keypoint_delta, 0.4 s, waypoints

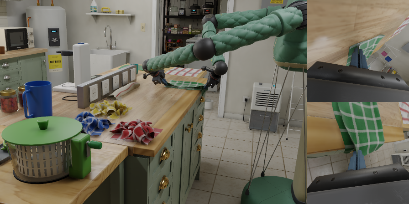R 361 468 1970, -28 73 63, 26 -57 78, 2. L 97 465 2042, 57 66 50, 23 -71 67, 2. Base. Camera 1400, 1 28 96, 100 -2 0

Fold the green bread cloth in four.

R501495499495505493501493510 L500495499504490511497511492 B500500500
